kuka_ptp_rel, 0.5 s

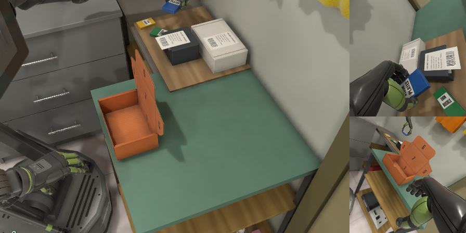R joints -24 69 22 132 99 -58 -34, 324 -245 901, 10 19 -98, 48 85 21, 70, tips 15 4 125, 21 89 126, 4 89 125, -13 90 122, -27 91 109. L joints 31 56 7 80 65 -86 -38, 498 531 929, 6 13 -99, -91 42 0, 49, tips 16 -13 124, 21 -78 125, 3 -78 125, -13 -77 122, -27 -74 109. Torso joints 370. Base. Camera 699 -680 1728, -11 63 -77, 99 16 -1

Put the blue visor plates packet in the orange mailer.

L: PTP_REL {A1 -20.81, A2 -4.38, A3 10.77, A4 33.61, A5 3.75, A6 -4.95, A7 12.59}
L: GRIP(34.4)
